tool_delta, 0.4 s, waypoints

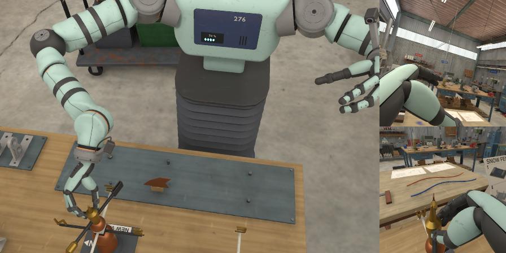R -235 781 358, 39 71 -59, -83 0 -55, 15, tips 11 26 104, 18 54 106, 5 53 105. L 235 432 408, -93 29 -21, -7 42 90, 81, tips 13 10 103, 18 -89 104, 3 -89 105. Base. Camera 997, 0 79 61, 100 0 0

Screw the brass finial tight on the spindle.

R503499503501500499504t500497500i500501500m501503500 L499499500500500500500 B500500500
